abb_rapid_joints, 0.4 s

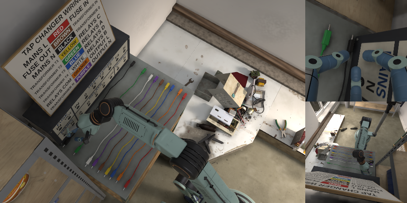R joints 4 23 71 46 54 -18, 689 99 71, 43 55 -72, 90 -25 35, 25, tips 0 -21 146, 18 10 147, -18 10 147. Torso joints 20. Base. Camera 298 244 1246, 16 -36 -92, -84 -54 7
MoveAbsJ [4.1,22.7,70.7,46.4,54.1,-17.6], vmax, fine, tool0;
g_MoveTo 25.1;
Set_thumb [0.0,-20.7,146.4];
Set_index [17.7,10.3,146.6];
Set_middle [-17.7,10.0,146.8];
Set_torso [19.7];
Set_base [0.0,0.0,0.0];

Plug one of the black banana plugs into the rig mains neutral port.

MoveAbsJ [2.8,24.9,70.1,46.8,51.9,-18.0], vmax, fine, tool0;
g_MoveTo 25.0;
Set_thumb [0.0,-21.0,147.1];
Set_index [18.3,9.8,146.4];
Set_middle [-18.3,9.9,146.4];
Set_base [-0.1,-0.1,0.0];
